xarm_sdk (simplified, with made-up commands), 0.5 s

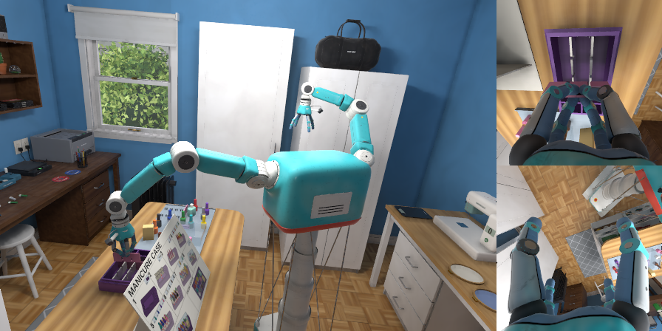R 394 -141 523, 0 0 -100, 0 100 0, 126, tips 0 -73 123, 72 0 123, 0 72 123, -72 0 123. L 33 798 113, -4 -7 -100, -32 94 -6, 4, tips 0 9 123, 9 0 123, 0 -8 123, -8 0 123. Base. Camera -978 747 824, 87 -37 -33, -36 -93 8
right.set_servo_cartesian([394.1, -140.7, 523.5, 179.9, -0.1, -180.0])
right.set_gripper_position(850)
right.move_thumb(0.0, -72.6, 123.2)
right.move_index(72.4, 0.0, 123.3)
right.move_middle(0.0, 72.4, 123.3)
right.move_ring(-72.4, 0.0, 123.3)
left.set_servo_cartesian([33.1, 798.1, 113.4, -176.8, -3.6, -161.2])
left.set_gripper_position(26)
left.move_thumb(0.0, 9.0, 122.8)
left.move_index(8.9, 0.0, 122.7)
left.move_middle(0.0, -8.3, 122.9)
left.move_ring(-8.1, 0.0, 123.1)
base.move(0.0, 0.0, 0.0)

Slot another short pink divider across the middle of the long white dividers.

right.set_servo_cartesian([394.2, -141.0, 523.5, 179.9, -0.2, -180.0])
left.set_servo_cartesian([31.7, 799.0, 102.3, -177.0, -3.7, -160.5])
left.set_gripper_position(0)
left.move_thumb(0.0, -1.6, 116.5)
left.move_index(-6.1, 1.0, 113.7)
left.move_middle(0.0, 6.6, 113.9)
left.move_ring(8.9, 1.0, 112.1)
base.move(0.1, 0.0, 0.0)
